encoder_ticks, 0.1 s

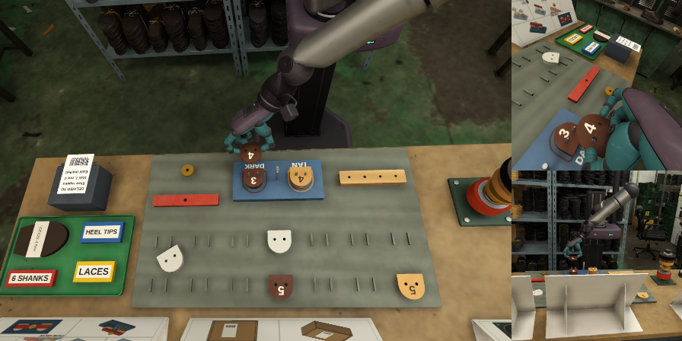R joints -32 57 -62 133 142 22 -52, 411 -211 972, 34 4 -94, 11 -99 0, 32, tips 16 15 109, 16 79 108, 7 45 63, -10 43 56, -22 41 51. Torso joints 788. Base. Camera 743 -155 1634, -39 -6 -92, 0 100 -7
1688,2699,1348,3563,3663,2301,1462,32,16,15,109,16,79,108,7,45,63,-10,43,56,-22,41,51,788,0,0,2048

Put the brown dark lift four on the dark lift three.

1691,2703,1353,3558,3666,2302,1464,17,17,30,106,18,64,104,7,45,64,-10,43,57,-21,42,52,788,0,0,2048
